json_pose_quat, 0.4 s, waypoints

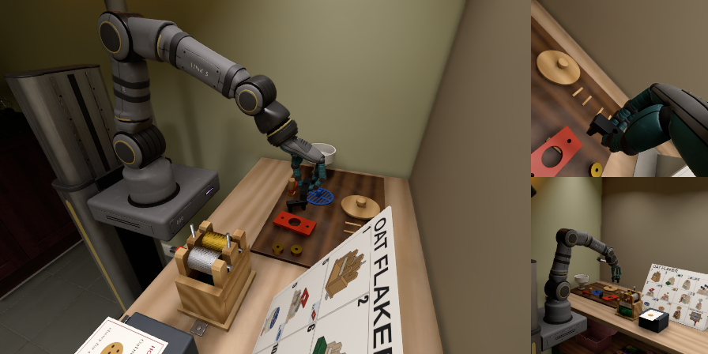R 523 0 159, 1 2 -100, 100 0 1, 10, tips 13 25 105, 17 47 106, 4 49 105. Base. Camera 606 -464 453, -31 80 -51, 94 35 -2
{"arm": {"position": [0.523, 0.000, 0.159], "rotation": [0.002, -0.705, -0.709, -0.008], "gripper": 0.010, "thumb": [0.013, 0.025, 0.105], "index": [0.017, 0.047, 0.106], "middle": [0.004, 0.049, 0.105]}, "base": [0.000, 0.000, 0.000]}

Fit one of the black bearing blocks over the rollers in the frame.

{"arm": {"position": [0.465, -0.144, 0.233], "rotation": [0.006, -0.729, -0.685, -0.012], "gripper": 0.000, "thumb": [0.015, 0.042, 0.100], "index": [0.016, 0.034, 0.101], "middle": [0.004, 0.045, 0.104]}}
